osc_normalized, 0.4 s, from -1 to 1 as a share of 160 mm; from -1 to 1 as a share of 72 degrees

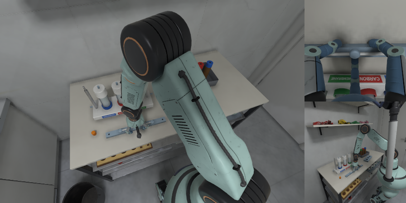R 381 164 18, 10 0 -100, 53 84 5, 53, tips 0 -41 147, 36 20 148, -19 10 151. Base. Head -19 55. Camera 38 186 747, 54 -19 -82, -33 -95 0

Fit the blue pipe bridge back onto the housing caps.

[0.000, -0.002, 0.122, 0.000, 0.000, 0.000, 0.45, 0.000, -0.007, -0.008, 0.012, 0.003, -0.001, 0.000, -0.002, 0.006, 0.000, 0.000, 0.000, 0.000, 0.000]
